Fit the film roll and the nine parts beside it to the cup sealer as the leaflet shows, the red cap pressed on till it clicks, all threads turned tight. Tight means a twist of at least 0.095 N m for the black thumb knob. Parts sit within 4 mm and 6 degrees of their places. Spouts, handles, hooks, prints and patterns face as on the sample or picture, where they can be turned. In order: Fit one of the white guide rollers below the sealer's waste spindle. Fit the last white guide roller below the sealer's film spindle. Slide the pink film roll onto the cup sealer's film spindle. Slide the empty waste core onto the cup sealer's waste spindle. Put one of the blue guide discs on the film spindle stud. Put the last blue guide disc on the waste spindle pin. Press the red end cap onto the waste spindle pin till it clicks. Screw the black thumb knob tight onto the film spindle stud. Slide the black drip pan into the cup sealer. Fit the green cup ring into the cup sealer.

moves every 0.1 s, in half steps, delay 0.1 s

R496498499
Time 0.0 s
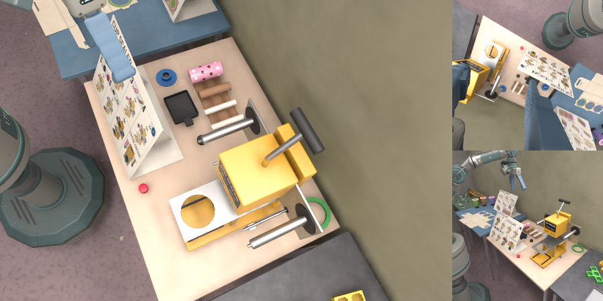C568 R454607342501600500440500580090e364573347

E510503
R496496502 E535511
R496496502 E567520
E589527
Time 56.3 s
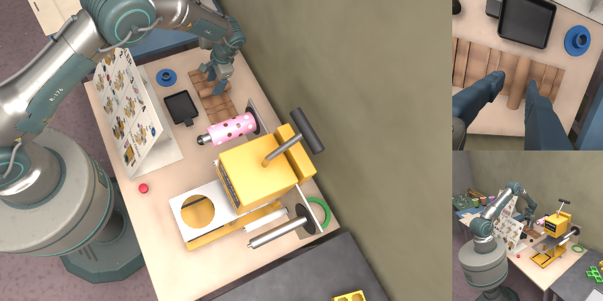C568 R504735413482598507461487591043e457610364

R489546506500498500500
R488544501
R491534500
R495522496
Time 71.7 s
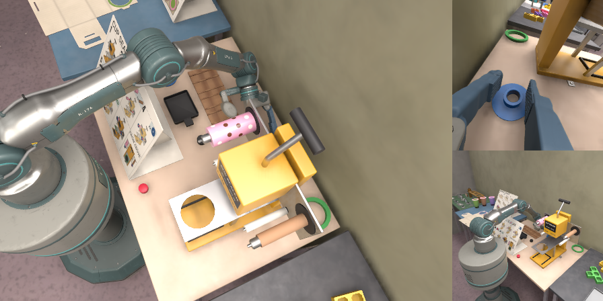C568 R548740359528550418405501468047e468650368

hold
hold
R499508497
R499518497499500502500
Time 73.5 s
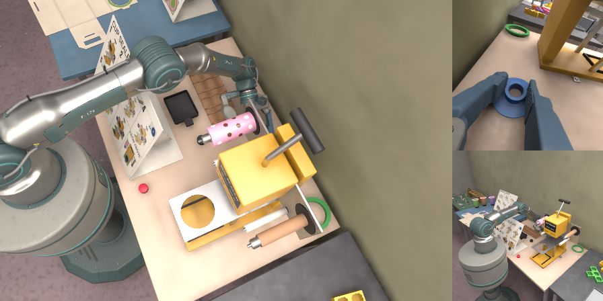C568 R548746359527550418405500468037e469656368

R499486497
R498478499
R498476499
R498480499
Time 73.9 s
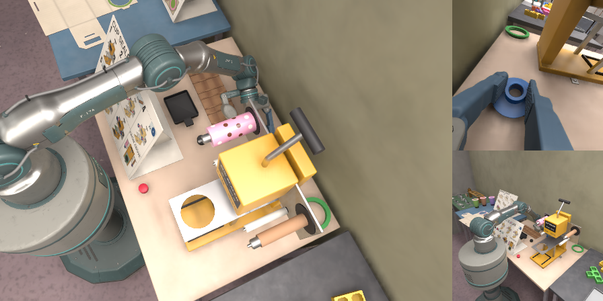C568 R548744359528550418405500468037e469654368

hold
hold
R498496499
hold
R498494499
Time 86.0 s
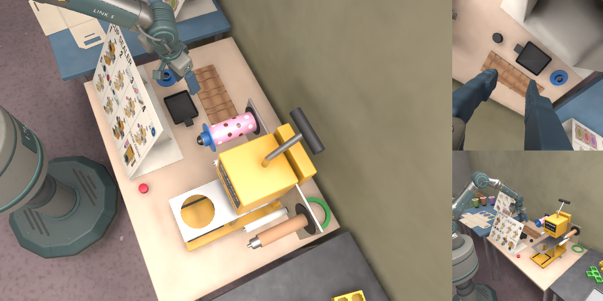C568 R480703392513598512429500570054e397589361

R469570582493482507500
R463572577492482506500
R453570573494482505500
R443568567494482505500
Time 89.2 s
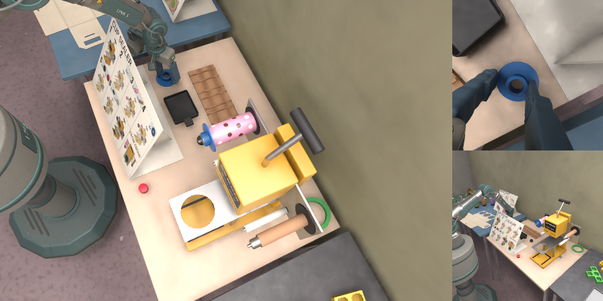C568 R456750429500600500410500543054e402617391

hold
hold
hold
hold
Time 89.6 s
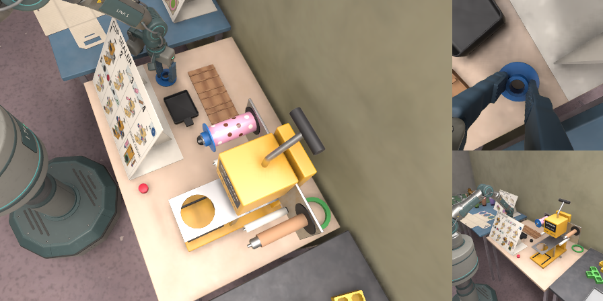C568 R456750429500600500410500543037e402617391

R497498499500500500492
R497490499
R499478498
R500466500
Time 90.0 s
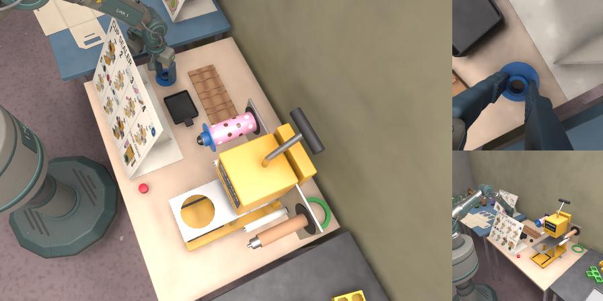C568 R456749428500600500410500543037e401617391

R500460500
R498464501
R497478499
hold
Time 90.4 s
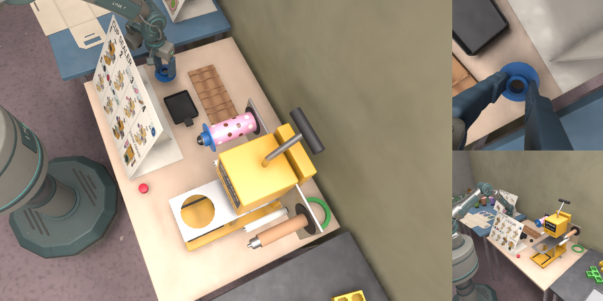C568 R456742429500600500410500543037e400612389

hold
hold
R508488494502502499500
R522476485504502498500
R543456473508504498500
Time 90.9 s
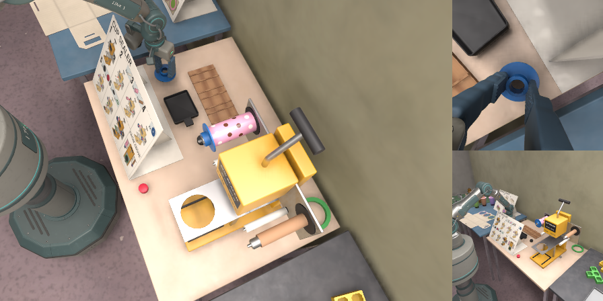C568 R457742428500600500410500543037e400612389

R556442464512506497500
R565430455515508495500
R564426450515508495500
R560422446514508493500
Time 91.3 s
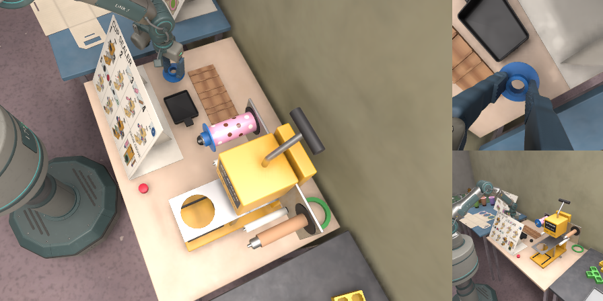C568 R467732422502600507411499546037e402606381

R554420444514508492500
R545418438516508491500
R537418432517506490500
R527420428517506490500
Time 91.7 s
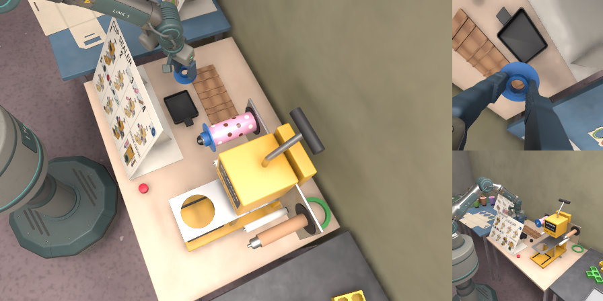C568 R478716410508598518414498551037e401598369

R520422425516506488500
R512424422516506488500
R505426416516506485500
R501430413516508485500
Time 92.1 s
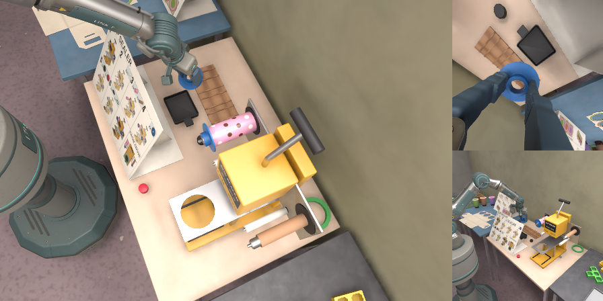C568 R483701395517594529416499554037e396587356

R496432411516508485500
R494436410514506485500
R492438408515506482500
R492442405515508482500
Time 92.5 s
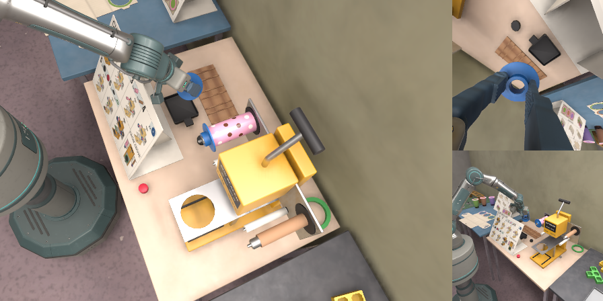C568 R483688377528588538419501558037e387577344

R493444404514508482500
R495450402514508482500
R498456400515508479500
R503464398514510479500
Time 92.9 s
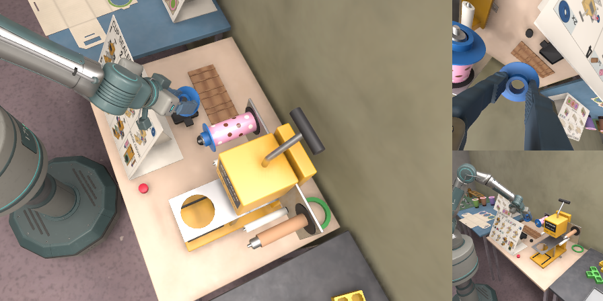C568 R483677358541579545422505563037e379571334

R510472394514510479500
R519482393516510478500
R525492392516510478500
R529500394516510478500
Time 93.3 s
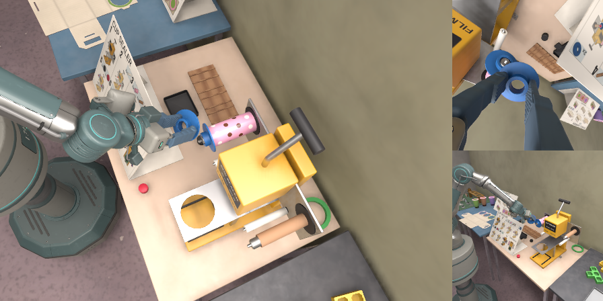C568 R485672336555568549427509568037e376571324

R534504397514510476500
R537510398514512476500
R540512398515512473500
R543514399515512473500
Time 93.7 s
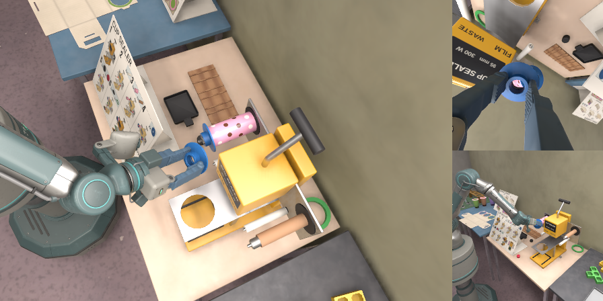C568 R492673315567553552434512574037e382577311

R545514399515512474500
R545516401515512472500
R547518402514512471500
R551518404515514472500
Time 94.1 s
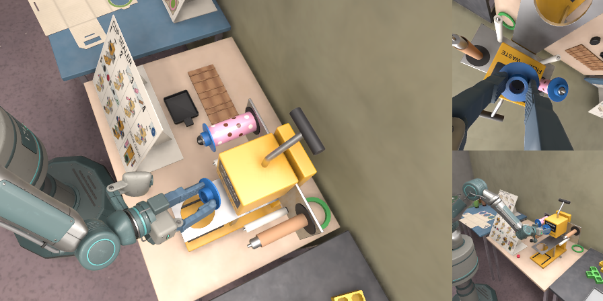C568 R501676295579534551442515580037e390590298

R555518407516514471500
R556518414516514471500
R556518422514514472500
R544512442509510478500
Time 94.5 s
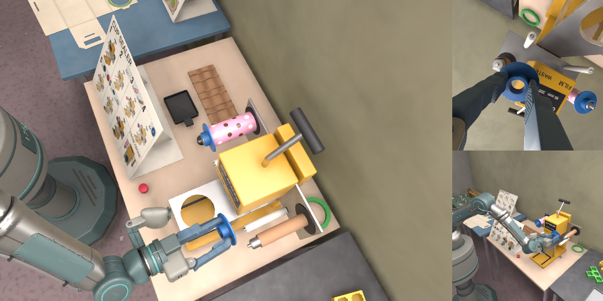C568 R513681276587513547452517586037e398609286

R529506465507508484500
R513500487
hold
R499496502
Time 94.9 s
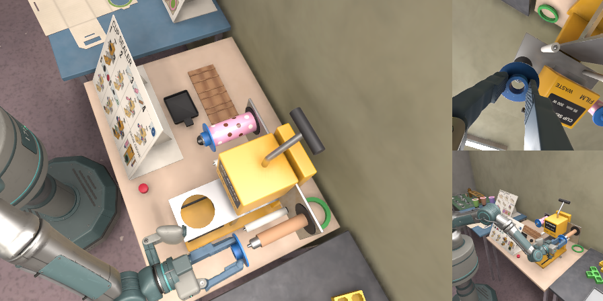C568 R520683267591501542458518589037e402621282

R497496501
hold
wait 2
R497496503
hold
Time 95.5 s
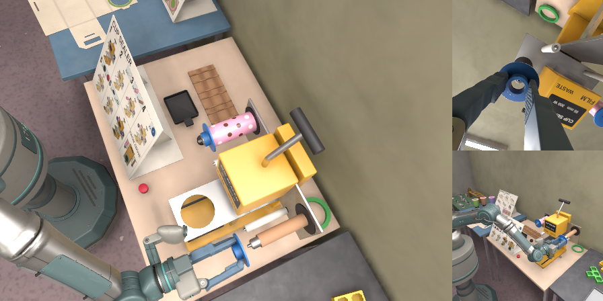C568 R520683267591501542459518589037e402621282

hold
hold
R507496505
R516496509
R521496511
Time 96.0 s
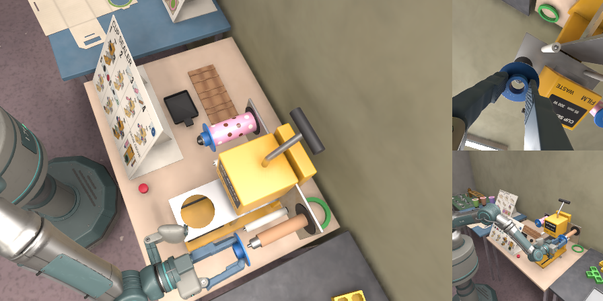C568 R521683268591501542458518589037e402621282

R519496510
R516496509
R515496511
R515496511
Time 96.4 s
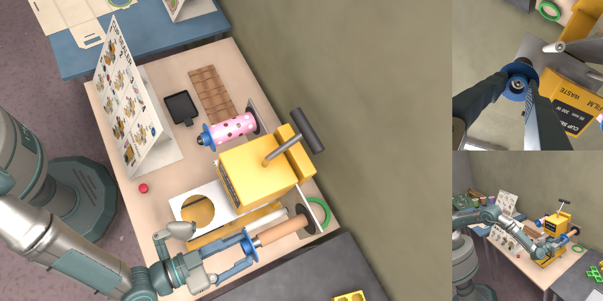C568 R525683270591501542458518589037e404623284

R517496511
R516496509
R510498507
R505496504
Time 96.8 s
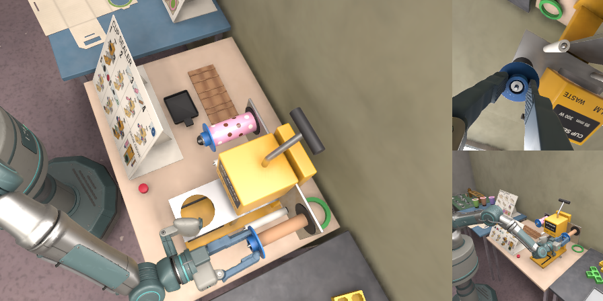C568 R529683272591501542458518589037e406625285

hold
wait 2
R496496500500500500517
hold
hold
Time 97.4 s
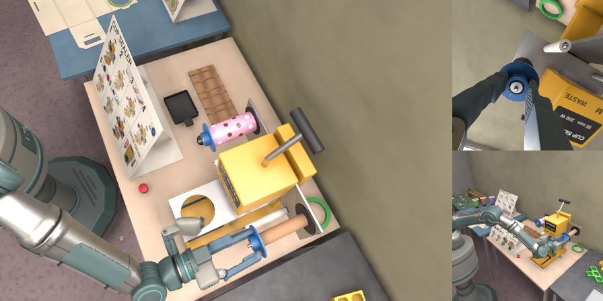C568 R530683272591501542459518589037e407626285

hold
hold
hold
R497496503
R493498506
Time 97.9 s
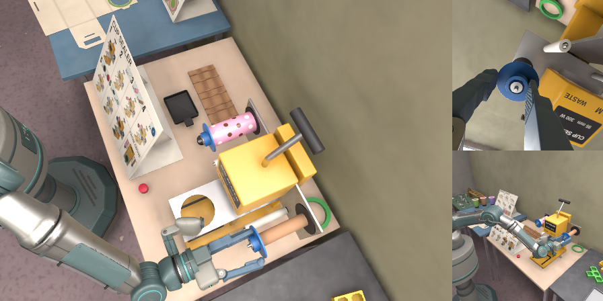C568 R530683272591501542459518589054e407626285

R486498503
R474496496
R457498489497498503493
R438506492494496510500
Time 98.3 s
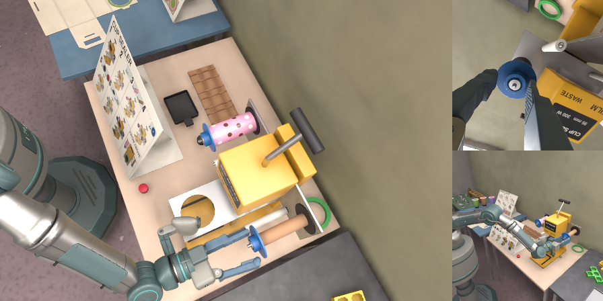C568 R528683272591501542459518589054e406624285

R429514502487494519500
R427522517482490527500
R429528524479488531500
R429530527477488534500
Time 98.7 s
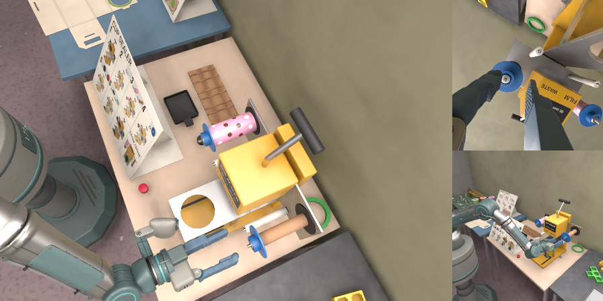C568 R515686272588514544453519586047e400614284

R430530531477490534500
R431528532478490534500
R429530533477488533500
R428530531476488533500
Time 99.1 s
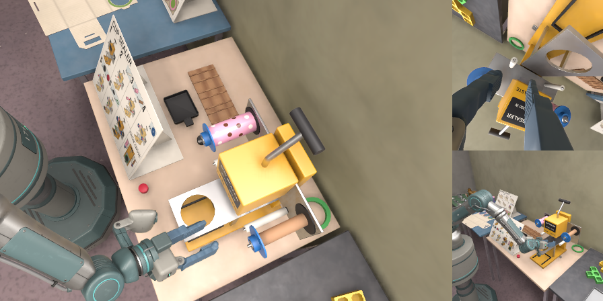C568 R502693278579540546444520580047e394602288

R425530531477488534500
R424530531475490535500
R422532532475490534500
R423532533474490533500
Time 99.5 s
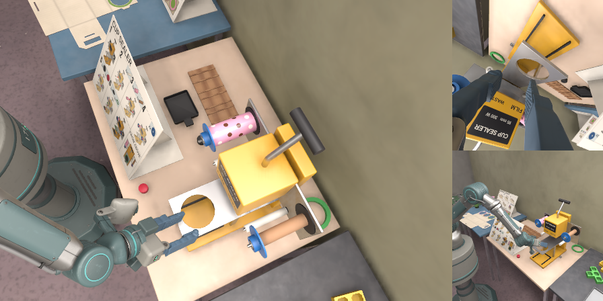C568 R485700284562566542433518572047e390592293

R420534533476488532500
R420534533476488532500
R418538537475488533500
R419540538473490531500
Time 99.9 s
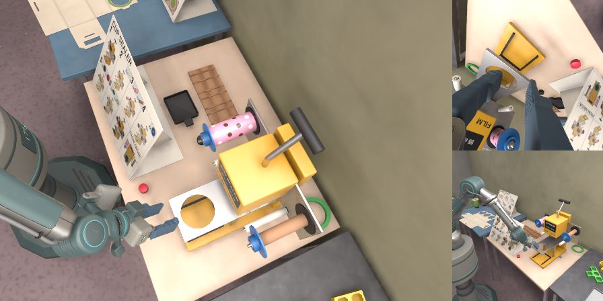C568 R470708291544584533424514564047e386585301

R424546541473488531500
R430552546473488531500
R437560554472486531500
R448568563474486529500
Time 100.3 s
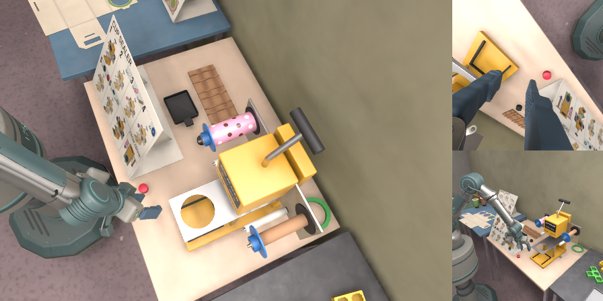C568 R456718299523595519417508556047e387582309

R454570566474486526500
R461568567477486523500
R466554558481486520500
R477538542487490514500
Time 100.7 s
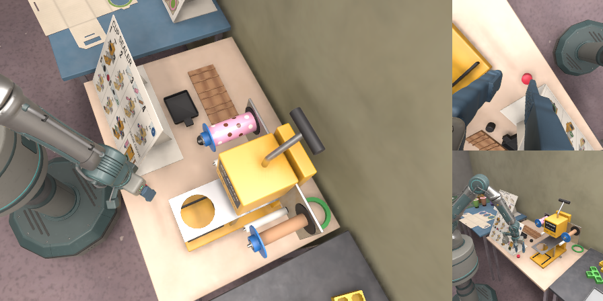C568 R448730311507600506412503547047e395586320

R485520523492496506500
R494508510
R496500502500500500500
hold
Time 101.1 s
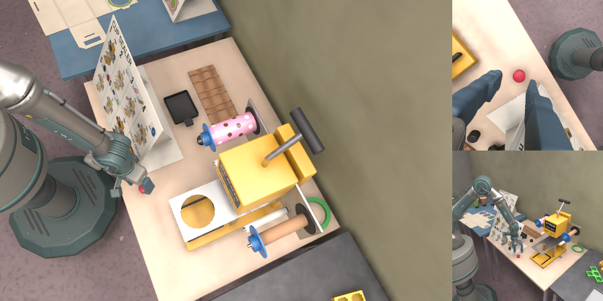C568 R445736317500600499410501544047e399589325

hold
R498512501
R499528503
R501546502500498500500
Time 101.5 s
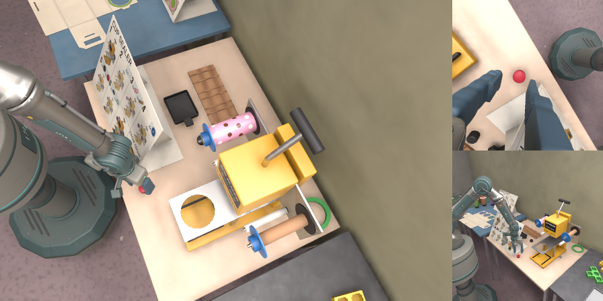C568 R446737317500600500410500543047e400590325

R503550501
R500548500
R500536500
R500520500
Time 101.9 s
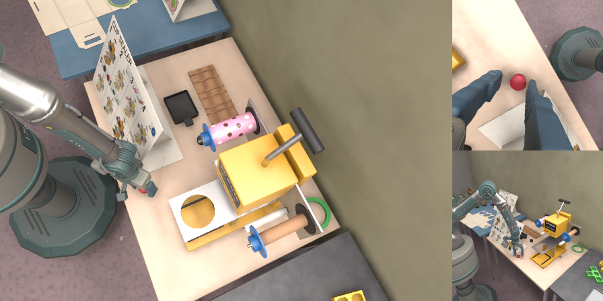C568 R446748317500600500410500543047e406597324

R502508499
R500502500
hold
R497498499
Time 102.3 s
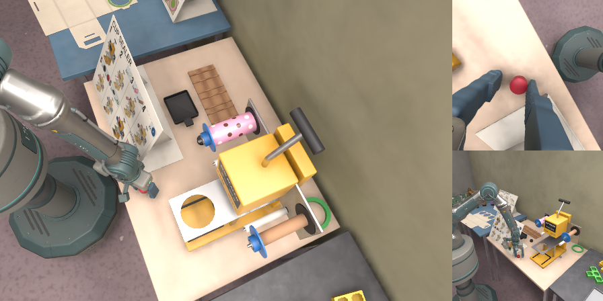C568 R447750317500600500410500543047e408600324

R497498499500500500474
hold
hold
R498496501
hold
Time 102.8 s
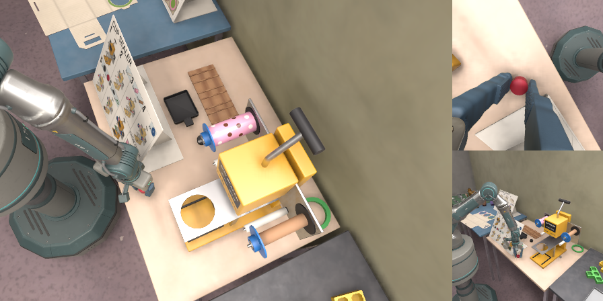C568 R447751317500600500410500543030e408600324

hold
R498490501
R498478501
R498466501
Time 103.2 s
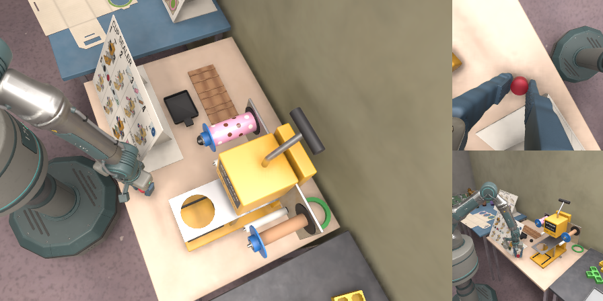C568 R447750317500600500410500543029e408599324

R497460499
R497464499
hold
R498492501
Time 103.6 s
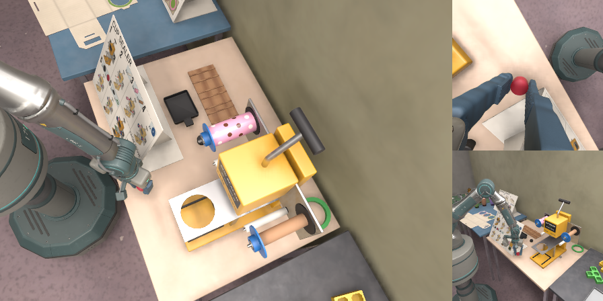C568 R447743317500600500410500543029e404595324

hold
hold
R503488492504502498500
R509476481506504495500
